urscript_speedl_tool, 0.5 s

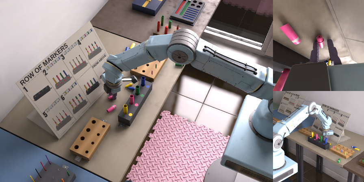R -96 1193 896, -6 100 -4, -54 0 84, 22. Base. Camera 1207, 0 79 61, 100 0 0

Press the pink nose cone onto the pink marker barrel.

speedl(in_tool([0.001, 0.001, 0.000, 0.00, 0.00, 0.00]), a=5)
rq_move(255)
set_base([0.000, 0.000, 0.000])
